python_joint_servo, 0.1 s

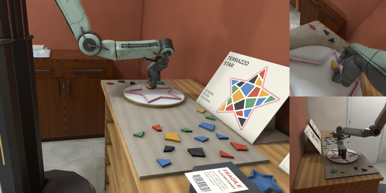R joints -11 20 77 37 -98 -90, 533 210 40, 0 0 -100, -28 96 0, 10, tips 22 35 129, 23 78 131, 8 52 87, -13 48 78. Torso joints 784. Base. Camera 564 -989 409, -5 94 -34, 99 8 7
arm.servo_j([-0.190, 0.344, 1.340, 0.648, -1.718, -1.575])
arm.gripper.move(0.010)
arm.move_thumb(0.022, 0.035, 0.129)
arm.move_index(0.023, 0.078, 0.131)
arm.move_middle(0.008, 0.052, 0.087)
arm.move_ring(-0.013, 0.048, 0.078)
torso.move(0.784)
base.move(0.000, 0.000, 0.000)

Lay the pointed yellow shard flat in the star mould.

arm.servo_j([-0.192, 0.347, 1.356, 0.650, -1.732, -1.562])
arm.move_thumb(0.023, 0.035, 0.129)
arm.move_middle(0.008, 0.052, 0.089)
arm.move_ring(-0.013, 0.048, 0.079)
